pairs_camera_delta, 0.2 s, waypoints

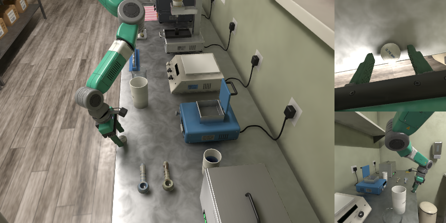R -188 101 972, 34 65 67, 10 69 -72, 65. Camera 771, 0 -72 -69

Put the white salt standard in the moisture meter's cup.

position x=+0 y=+6 z=+6 rotation rx=-0.1 ry=+0.0 rz=+0.0
